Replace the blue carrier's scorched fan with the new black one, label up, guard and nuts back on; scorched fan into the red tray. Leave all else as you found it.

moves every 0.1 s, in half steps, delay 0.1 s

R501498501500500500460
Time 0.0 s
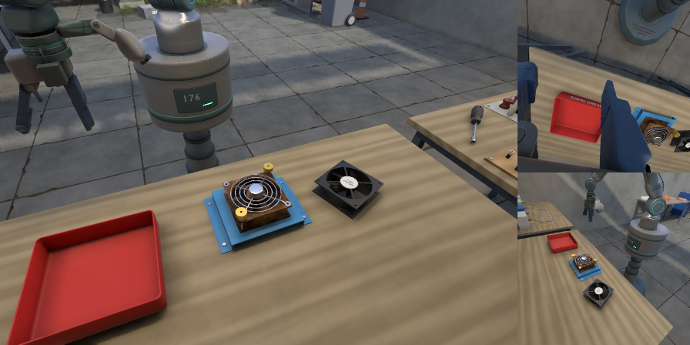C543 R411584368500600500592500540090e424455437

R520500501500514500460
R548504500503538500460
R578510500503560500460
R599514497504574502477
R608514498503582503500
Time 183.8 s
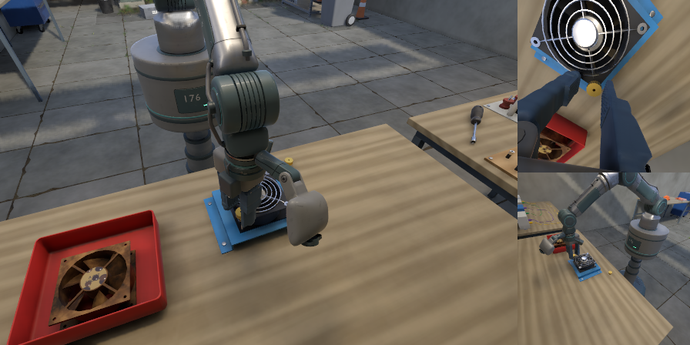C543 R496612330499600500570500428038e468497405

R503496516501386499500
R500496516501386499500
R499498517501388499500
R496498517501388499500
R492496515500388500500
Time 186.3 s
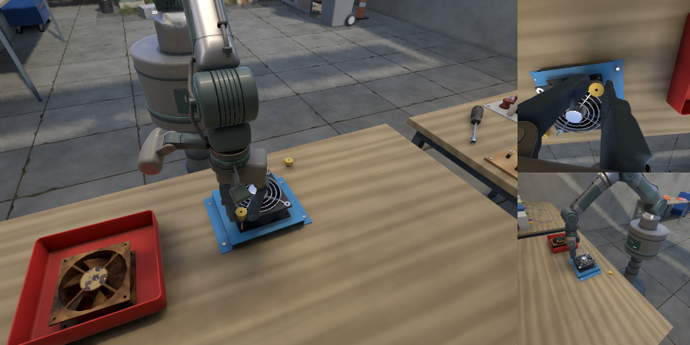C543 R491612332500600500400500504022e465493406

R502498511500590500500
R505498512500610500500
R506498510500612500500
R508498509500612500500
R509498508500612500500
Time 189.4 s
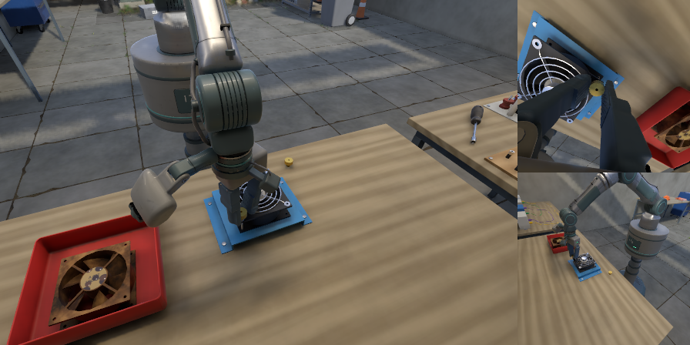C543 R491613330500600500425500433022e465495406

R501498501501500499516
hold
hold
hold
R501496504500500500500
hold
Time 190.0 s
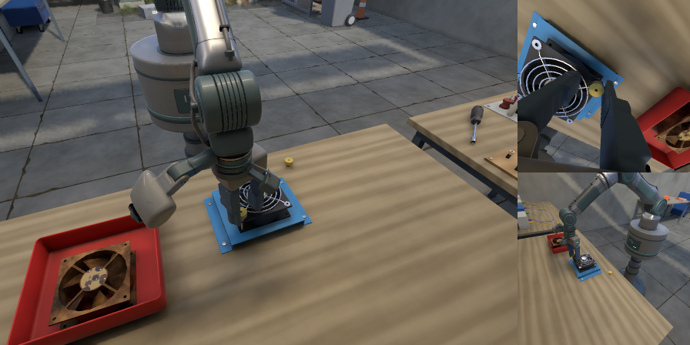C543 R491613330500600500425500433038e465496405

hold
R500496503
R497492500
R497478500
R501464504500494500500
R513462526500468500500
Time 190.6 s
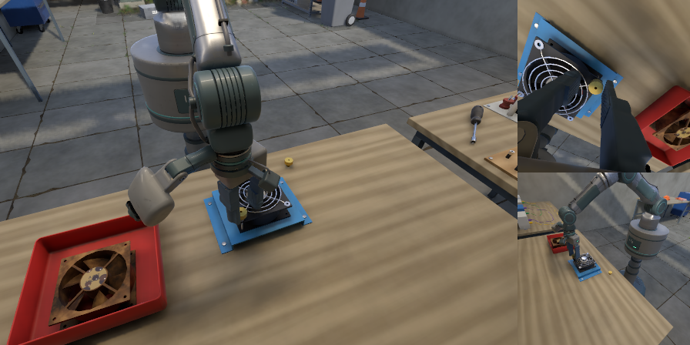C543 R491610330500600500426500433038e465495406

R527468548499438499500
R539474567499414499500
R545482575500404500500
R546488576500400500500
R546494576500398500500
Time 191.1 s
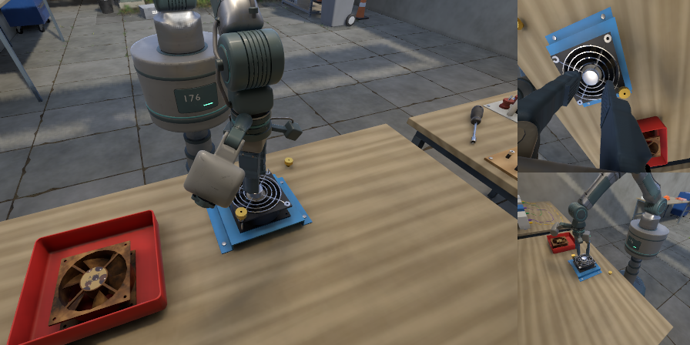C543 R499604343500600500476500403038e468483414

R545496578500398500500
R543496579500400500500
R543496579499400499500
R541498579499400499500
R539502577500400500500
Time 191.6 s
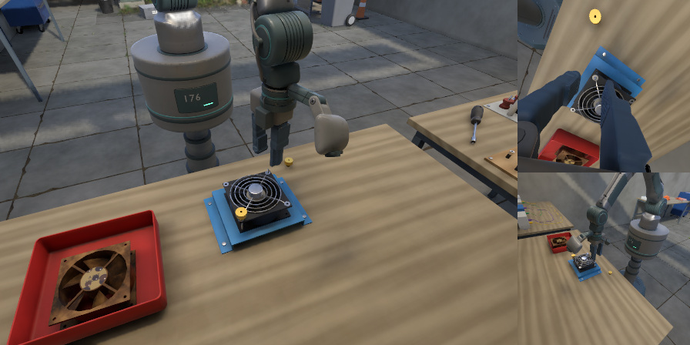C543 R512603365500600498572498431038e475474425

R539506577500400500500
R537518574501400501500
R533532570501400501500
R528548558504404502500
R523558547504412502500
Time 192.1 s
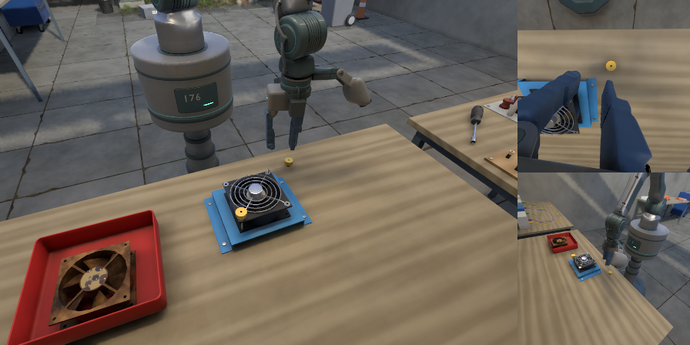C543 R522609385501600498598500518038e482471433

R518556538504424502500
R512542529503440500500
R506522516501466499500
hold
hold
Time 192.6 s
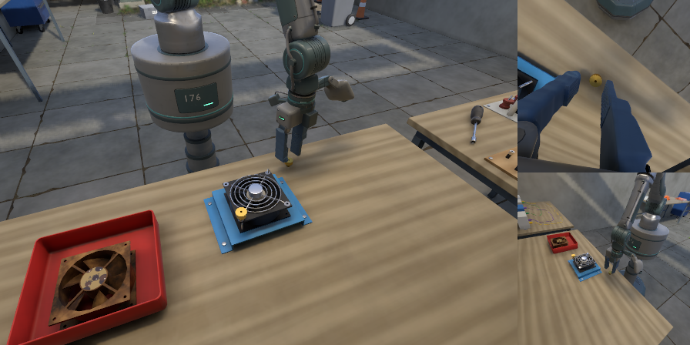C543 R527621392500600500575500566038e490478432

hold
hold
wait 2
R496496501
hold
hold
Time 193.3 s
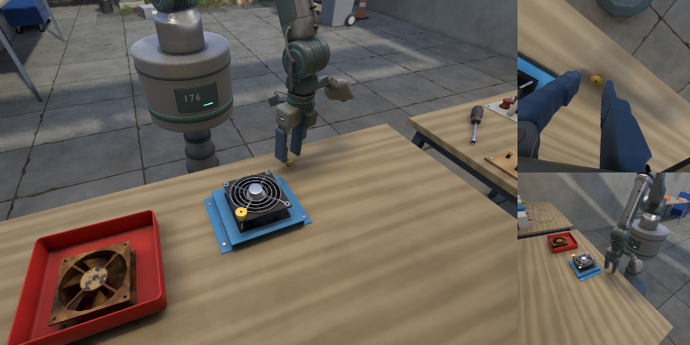C543 R526620392500600500576500565038e489478432

hold
R497516500
R494534500
R494538500
R497528500
R497514500
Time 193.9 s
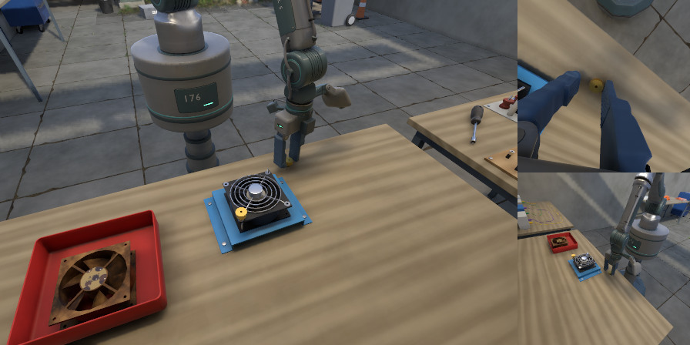C543 R526626392500600500576500565038e491482430

hold
hold
hold
R496498501500500500462
hold
R497496500
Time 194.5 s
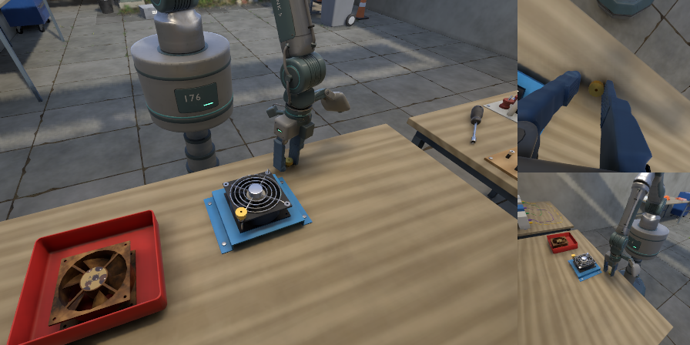C543 R526628392500600500576500565038e492483429

R497492500500496500500
R497476500500484500500
R497456500499466499500
R499442501499436499500
R496436501497410500500
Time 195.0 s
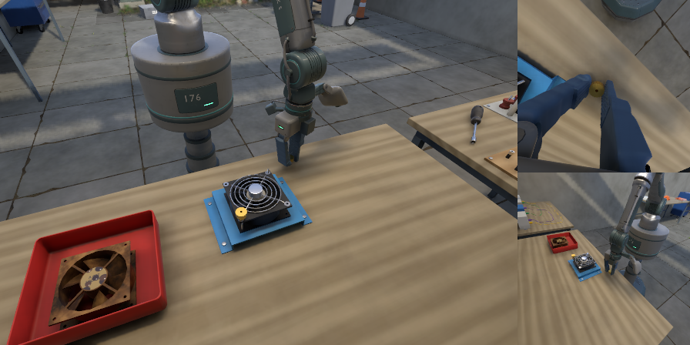C543 R526624391500600500567500574022e490480431

R491436492497398500500
R484442482497398500500
R472456469499398501500
R464468457497400503500
R459482451498400504500
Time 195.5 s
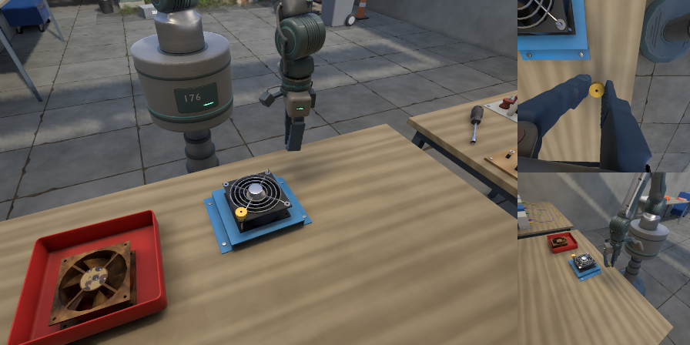C543 R522609388502600498482503598022e483470435

R456492448498402504500
R456498448500402503500
R458496449500402503500
R457496452500404503500
R461498457499412501500
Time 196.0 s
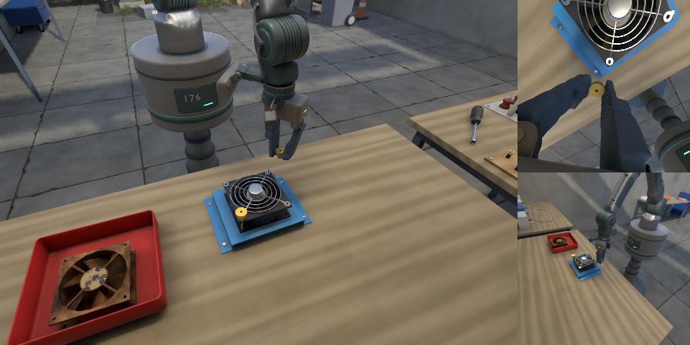C543 R512607374502600500411502545022e476472428

R471504467499428501500
R481510482500444503500
R491508492500468503500
hold
hold
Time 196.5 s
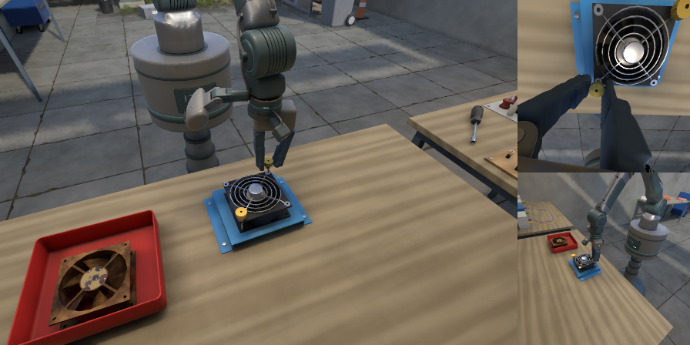C543 R505609366500600500401500487022e473475423

hold
hold
hold
R500500503
R500502503
R500504503
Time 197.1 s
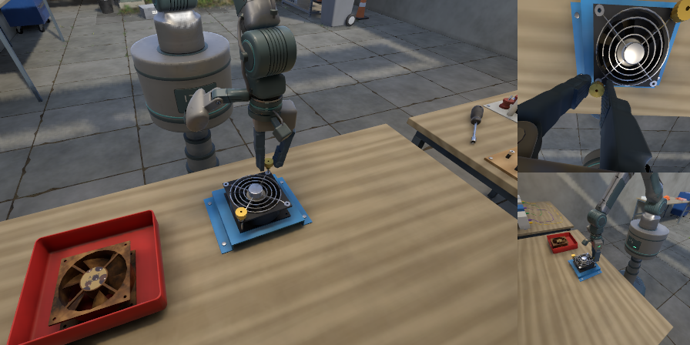C543 R505609366500600500401500487022e473475423

R499504501
R499504501
R499504501
hold
hold
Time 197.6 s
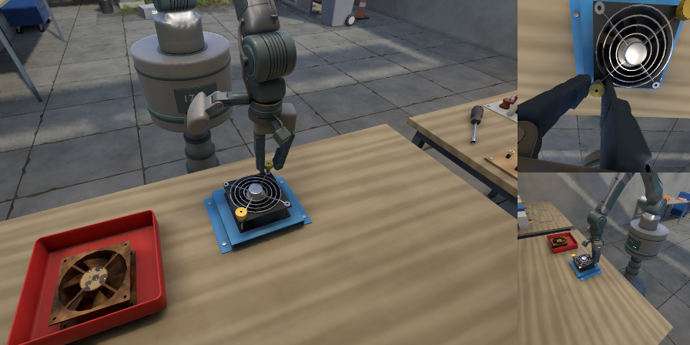C543 R505611366500600500401500487022e474476422

hold
R499500501
R499504501
R499506501
R499504501500508500500
R500500506499548499500
R499498508499590499500
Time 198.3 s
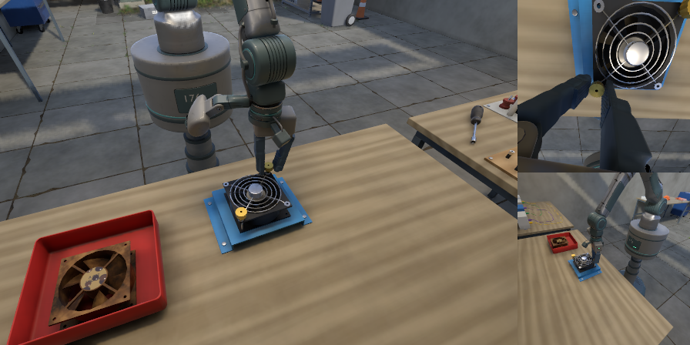C543 R505612366500600500401500489022e474477422

R502498511500608500500
R504498510501612499500
R505498509501612499500
R507498507500612500500
R508498506499614499500
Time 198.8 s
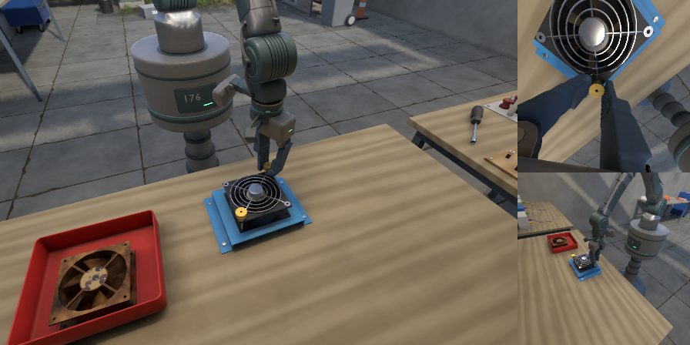C543 R506612368500600500433500575022e475476423

R508498503500614497500
R508498503500612497500
R508498501499612499500
R507498499499614499500
R507498496499614499500
